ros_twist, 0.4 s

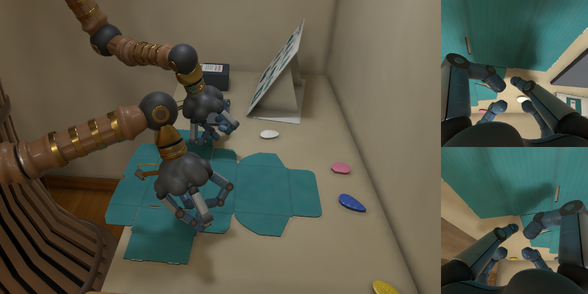R 592 -338 37, 32 -20 -93, 88 42 21, 15, tips 0 0 179, 34 0 132, 0 34 132, -34 0 133. L 635 65 37, 35 12 -93, -77 60 -21, 15, tips 0 0 179, 34 0 132, 0 -34 132, -34 0 132. Base. Camera 602 -1043 689, 4 85 -53, 100 -2 3

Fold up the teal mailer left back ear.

right_twist: {linear: {x: 0.002, y: 0.000, z: -0.051}, angular: {x: 0.00, y: 0.00, z: 0.00}}
right_gripper: {position: 0.015}
right_thumb: {thumb_x: 0.000, thumb_y: 0.000, thumb_z: 0.000}
right_index: {index_x: 0.000, index_y: 0.000, index_z: 0.000}
right_middle: {middle_x: 0.000, middle_y: 0.000, middle_z: 0.000}
right_ring: {ring_x: 0.000, ring_y: 0.000, ring_z: 0.000}
left_twist: {linear: {x: 0.000, y: 0.001, z: -0.049}, angular: {x: 0.00, y: 0.00, z: 0.00}}
left_gripper: {position: 0.015}
left_thumb: {thumb_x: 0.000, thumb_y: 0.000, thumb_z: 0.000}
left_index: {index_x: 0.000, index_y: 0.000, index_z: 0.000}
left_middle: {middle_x: 0.000, middle_y: 0.000, middle_z: 0.000}
left_ring: {ring_x: 0.000, ring_y: 0.000, ring_z: 0.000}
cmd_vel: {linear: {x: 0.000, y: 0.000}, angular: {z: 0.000}}
